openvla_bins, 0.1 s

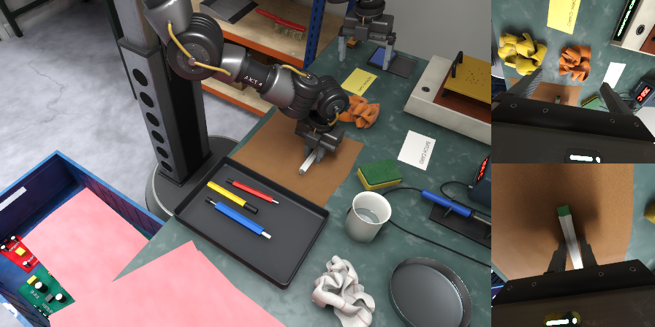R 184 -21 936, 0 61 79, 82 45 -35, 26. L 319 -280 933, 14 68 72, 81 33 -48, 110. Base. Camera 741, 0 -61 -79

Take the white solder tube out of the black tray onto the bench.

128 128 128 128 128 128 69 128 128 128 128 128 128 255 128 128 128
